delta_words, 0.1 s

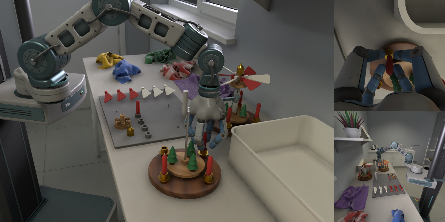R 127 484 752, 1 100 -1, -44 -1 -90, 31, tips 0 -25 158, 24 0 157, 0 25 158, -25 0 157. Base. Camera 563, 1 45 89, 100 -3 0

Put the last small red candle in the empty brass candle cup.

R up 31 open 1t500500500i500500500m500500500r500500500 B500500500
